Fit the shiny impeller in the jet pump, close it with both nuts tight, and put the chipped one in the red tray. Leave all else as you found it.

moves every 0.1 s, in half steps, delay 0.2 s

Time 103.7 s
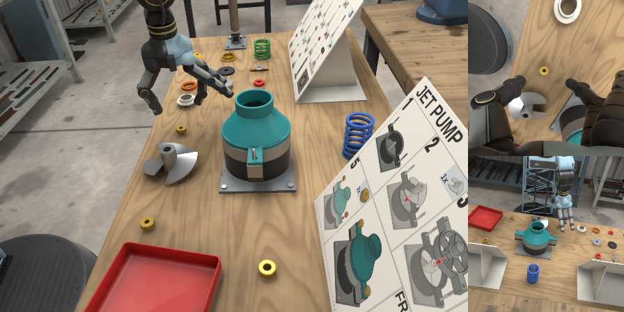C539 R461611447497599510596500527081t500447676i530625657m500551678r470624657e391457413

R508460491511536500500
R510462490511536500500
R510462490511536500500
R511464488511536500500
R514464488511536497500
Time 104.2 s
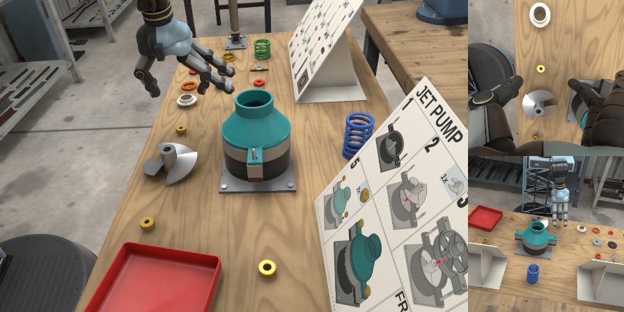C539 R464601445502598520600500492089t500443676i530625657m500555678r470624657e384452408

R514464488511536497500
R512466487511538497500
R515466487510538495500
R517468485510536495500
R518468484508536494500
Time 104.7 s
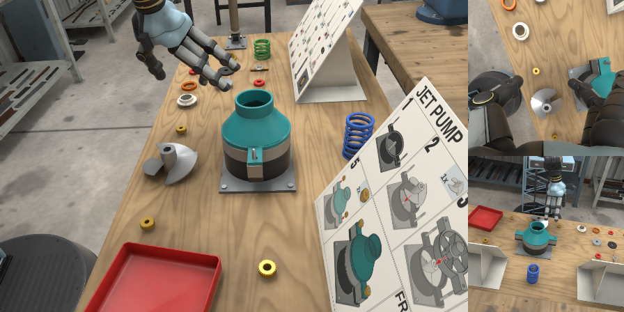C539 R467591442512595527591500458089t500443676i530625657m500555678r470624657e376447405

R519472482508536494500
R521472484510536493500
R522476482508536491500
R522476480507536490500
R523476481505536491500
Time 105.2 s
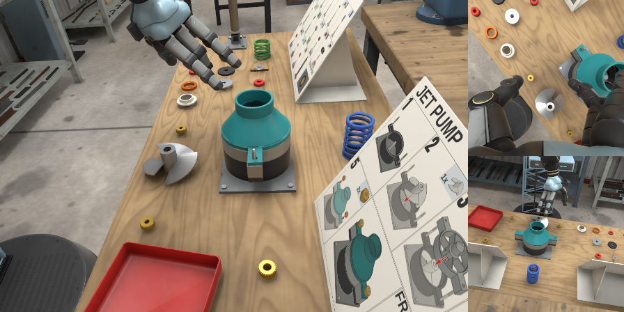C539 R473583438527592529572501430089t500443676i530625657m500555678r470624657e369443405

R525480479505538491500
R528484479505538491500
R528486479505536489500
R529488478502536489500
R529492478502536489500
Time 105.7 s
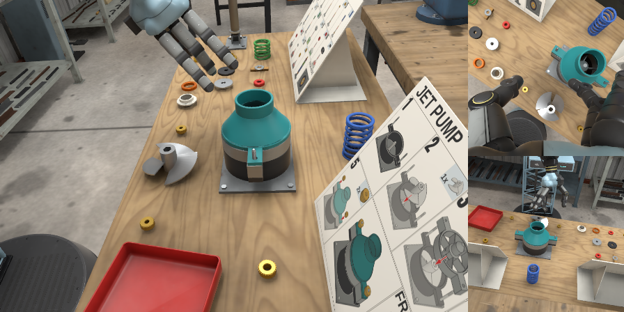C539 R480578432543588522544501410089t500443676i530625657m500555678r470624657e365440408

R529494481502536489500
R529496478500536489500
R526498481498534490500e503506555
R524500484498530490500
R522500482498528490500
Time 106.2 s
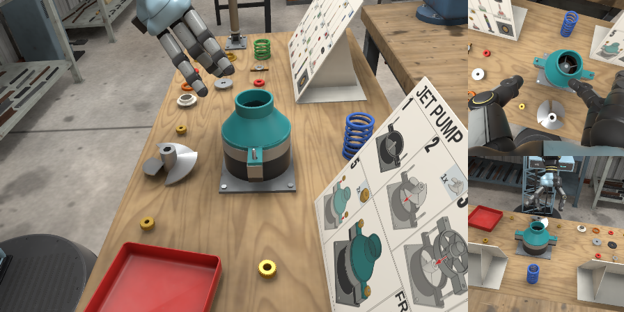C539 R488576426556582508512501401089t500443676i530625657m500555678r470624657e364440416

R521500487498526493500
R519502488498524493500
R521504487497524492500e509522572
R521504484497526492500
R522506485497528492500
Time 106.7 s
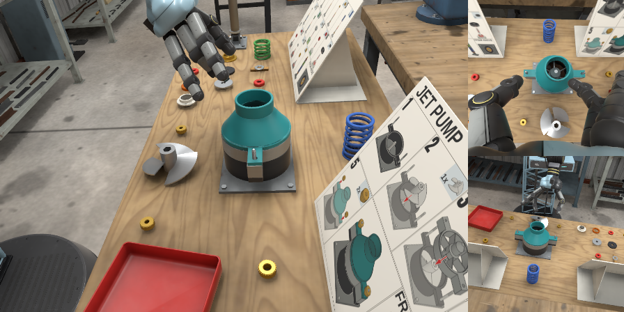C539 R494576422562578493488501401089t500443676i530625657m500555678r470624657e366443432

R524508487496528493500
R525510482494530492500
R529510481494534489500e519570623
R528518485493532490500e522576614
R524526487494528492500e523580604
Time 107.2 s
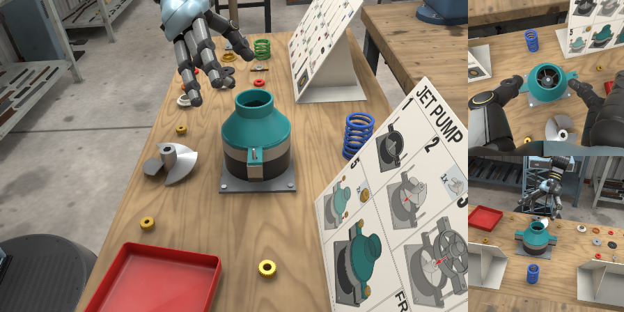C539 R500578417563574476463501407089t500443676i530625657m500555678r470624657e369453455

R514524491494518495500
R504512496497508497500
R500504497
hold
hold
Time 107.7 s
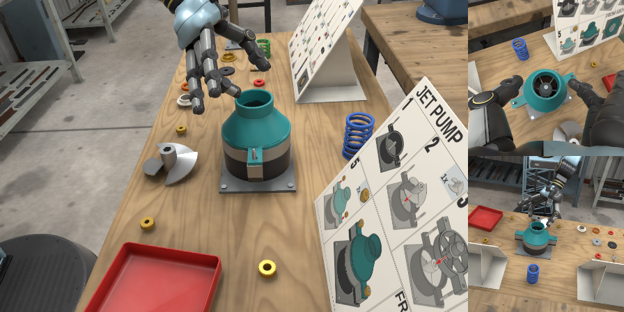C539 R505582414561570463448501415089t500443676i530625657m500555678r470624657e374468475

hold
hold
hold
R506532497
R508562494
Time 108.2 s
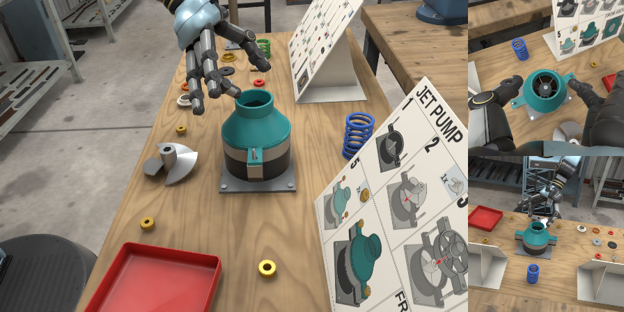C539 R505582414561570463448500415089t500443676i530625657m500555678r470624657e374468475

R510564495
R501542499
R499520501
hold
hold
